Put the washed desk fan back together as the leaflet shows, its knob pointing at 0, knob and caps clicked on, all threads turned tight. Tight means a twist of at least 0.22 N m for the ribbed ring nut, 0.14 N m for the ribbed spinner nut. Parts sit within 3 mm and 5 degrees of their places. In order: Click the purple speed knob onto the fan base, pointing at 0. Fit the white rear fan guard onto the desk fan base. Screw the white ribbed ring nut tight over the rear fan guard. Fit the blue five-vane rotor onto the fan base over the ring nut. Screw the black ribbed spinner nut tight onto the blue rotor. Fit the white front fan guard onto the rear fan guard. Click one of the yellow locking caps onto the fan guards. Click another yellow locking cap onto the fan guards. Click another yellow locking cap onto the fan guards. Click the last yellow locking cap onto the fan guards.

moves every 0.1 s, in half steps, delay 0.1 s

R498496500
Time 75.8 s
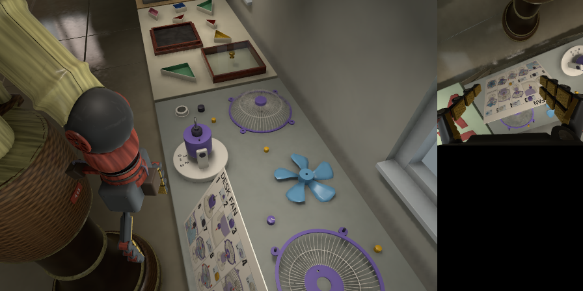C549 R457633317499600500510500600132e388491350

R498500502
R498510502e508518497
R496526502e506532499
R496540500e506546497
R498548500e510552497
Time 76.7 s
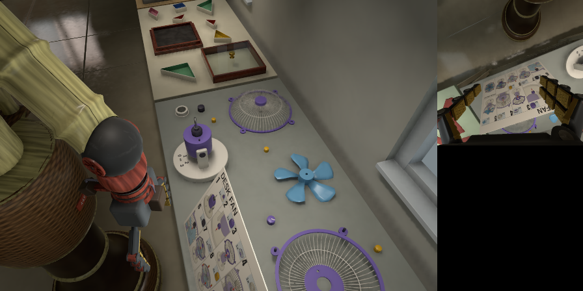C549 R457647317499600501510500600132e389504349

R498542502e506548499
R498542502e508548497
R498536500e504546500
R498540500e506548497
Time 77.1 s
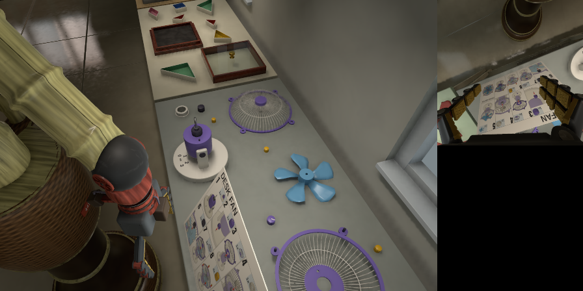C549 R457656317499600500510500600132e389513349

R498540500e506548499
R498542502e506548499
R498538500e504546500
R498532500e502544500
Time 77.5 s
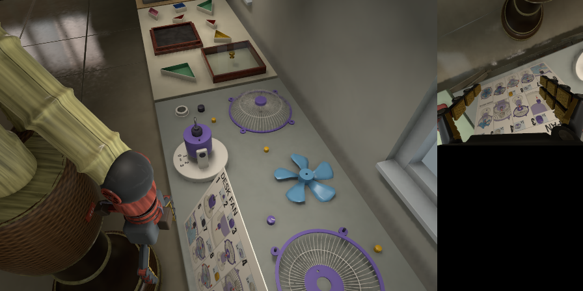C549 R457664317499600500510500600132e389522349

R498520500e500534502
hold
hold
hold
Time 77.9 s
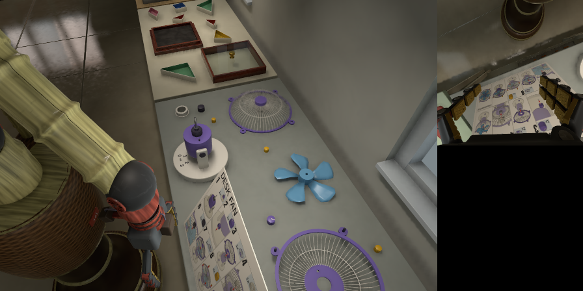C549 R457669317499600500510500600132e388528350

hold
hold
R511490511500494500460
R528480523500486500460
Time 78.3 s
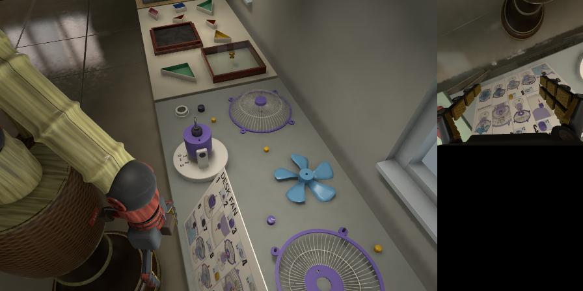C549 R457669317499600500510500600132e388528350

R556464541500474500460
R575454553500464500500
R592446564500458498500
R597446569500454498460
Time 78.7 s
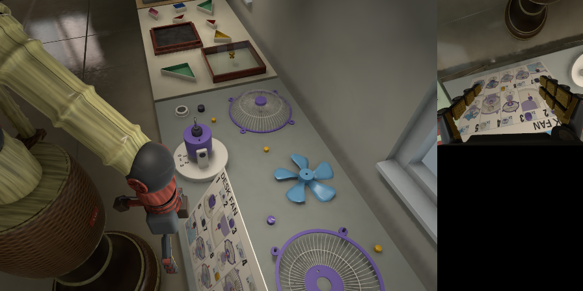C549 R465665322499600500497500600131e391528353

R601456573502452498460
R605470574502450500460
R607486574502450500460
R610494576500450498460
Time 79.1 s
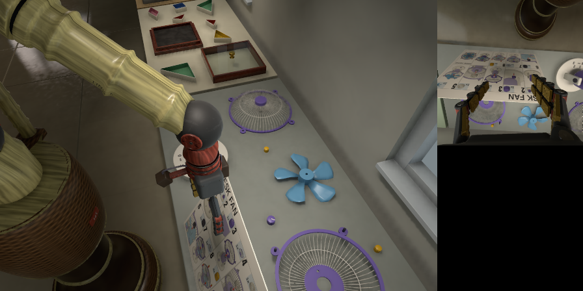C549 R488655338499600500461500592098e400531358

R608498576502450498460
R605500574502450498500
R592516564502456498500
R575538551500464496500
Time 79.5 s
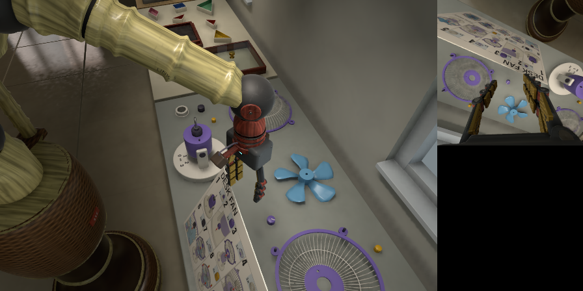C549 R510655353498600500431499573061e416541364

R554576537502472496500
R541604526502480496500
R530626517502484498500
R530628515500486498500
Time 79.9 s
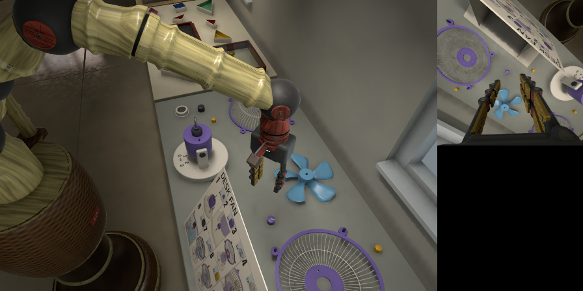C549 R523669362499600500417499556048e428554367

R526630516500488498500
R521630514500490498500
R515626509502492496500
R509618505
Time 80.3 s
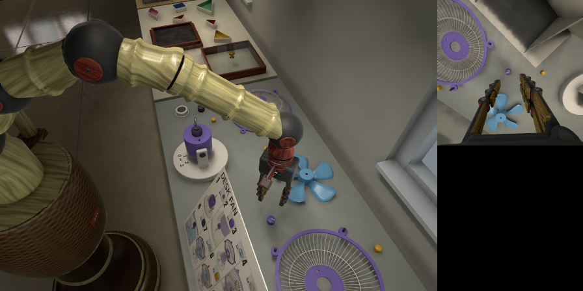C549 R529691365498600500413499549048e439571369

R502592500502498496500
R500564498
R500530496500500498500
R496510496
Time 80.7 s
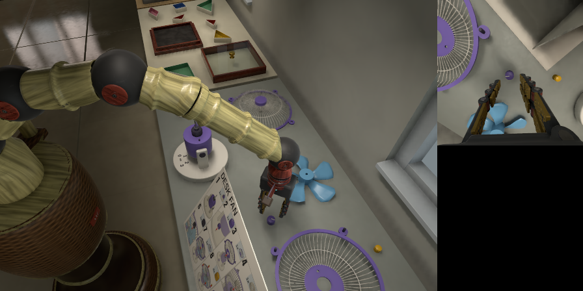C549 R531714367499600500411499546048e444584369

hold
hold
hold
hold
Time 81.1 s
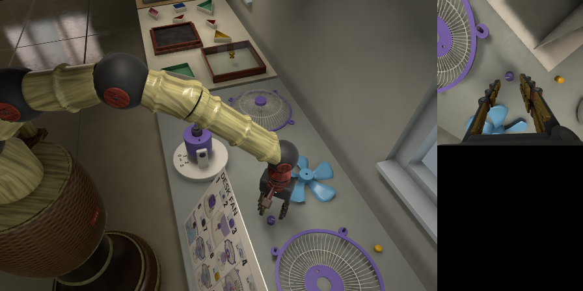C549 R531716367500600500411500546048e445585369

hold
R496494496
hold
hold
hold
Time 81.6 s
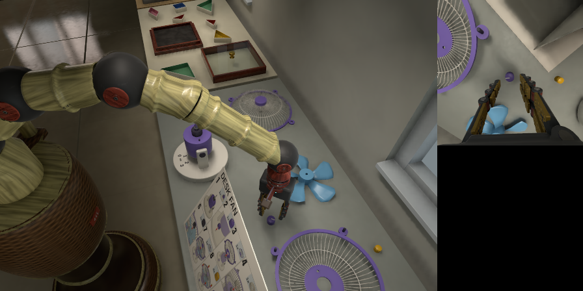C549 R531716366500600500411500546048e445584369

hold
R498498498500520500500
R498498498500544500500
R498500498500568500500
R498502498500580500500
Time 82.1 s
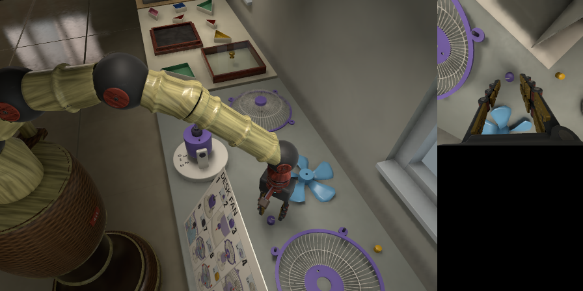C549 R531716366500600500415500553048e445585369

R498504498502588500500
R498504498502590498500
R498502496500590498500
R498502498500588500500
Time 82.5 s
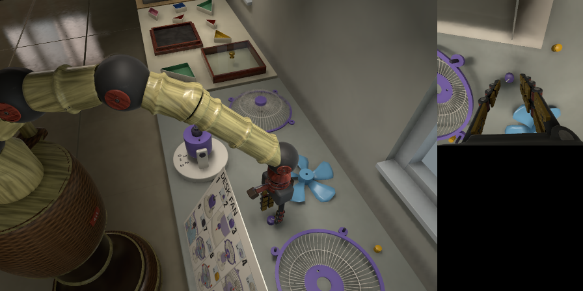C549 R531717366500600500464500593048e445586369

R498502498500588500500
R498502498502590500500
R498502498502590500500
R498502498500590500500
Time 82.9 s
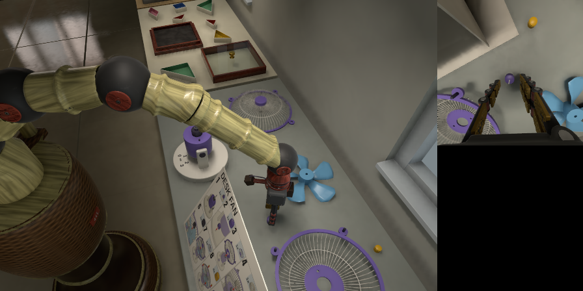C549 R531718366500600500517500598048e445586369

R498504498500588500500
R498502498500588500500
R498502496502586500500
R498502498502580500500
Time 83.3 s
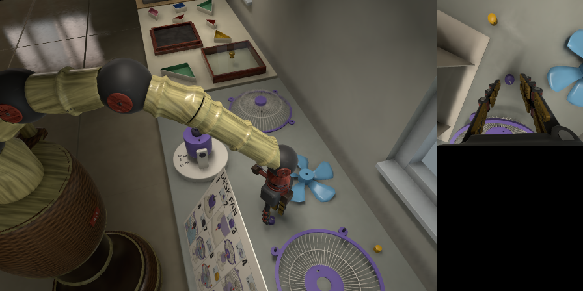C549 R531720366500600500577500564048e446588369

R498506498500566500500
R498512498500550500464
R498524498500530500500
R498534498500516498500
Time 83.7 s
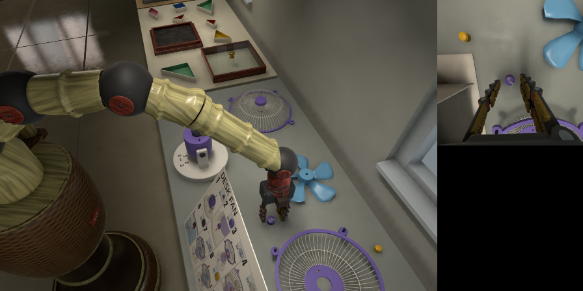C549 R531722366499600500598501522048e446589369

R498526498500506498500
hold
hold
R496494498500500500500
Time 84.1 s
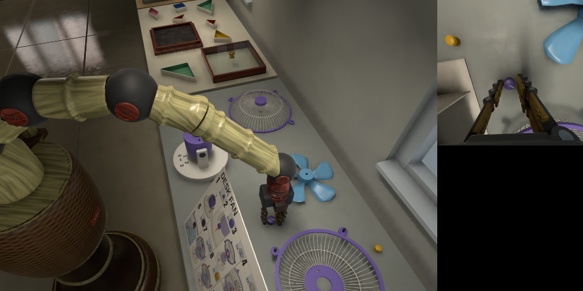C549 R531727366500600500599500514035e447593369

hold
hold
R498476500
R494450503500498500500
